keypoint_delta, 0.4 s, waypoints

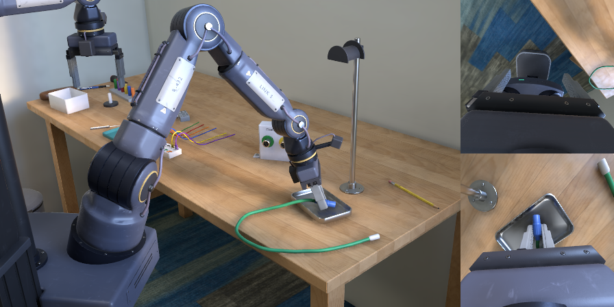R 190 672 1200, 34 94 -4, -12 0 -99, 16. L -351 378 1342, 0 100 0, 98 0 -19, 110. Camera 693, -2 40 91, 100 5 0

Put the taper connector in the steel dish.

R500500500502500518498500482 L500500500500500500500500500
